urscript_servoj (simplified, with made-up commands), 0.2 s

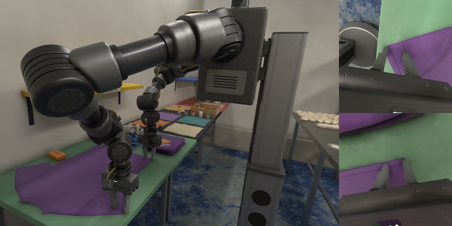R joints 73 -3 -123 87 -57 -15 91, 399 -17 14, 1 0 -100, -100 0 -1, 32. L joints 64 53 -118 116 -49 -34 54, 306 342 14, 0 0 -100, 100 0 0, 36. Torso joints 827. Base. Camera -39 797 467, 38 -90 -23, -92 -40 6
right: servoj([1.2758, -0.0609, -2.1484, 1.5163, -1.0009, -0.2700, 1.5848])
right: rq_move(181)
left: servoj([1.1101, 0.9280, -2.0530, 2.0296, -0.8607, -0.5956, 0.9478])
left: rq_move(172)
set_torso([0.827])
set_base([0.000, 0.000, 0.0000])

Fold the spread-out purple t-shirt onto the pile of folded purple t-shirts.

right: servoj([1.2730, -0.0561, -2.1482, 1.5129, -0.9912, -0.2664, 1.5748])
right: rq_move(188)
left: servoj([1.1045, 0.9265, -2.0533, 2.0209, -0.8524, -0.5946, 0.9391])
left: rq_move(179)
set_base([0.000, 0.000, 0.0003])
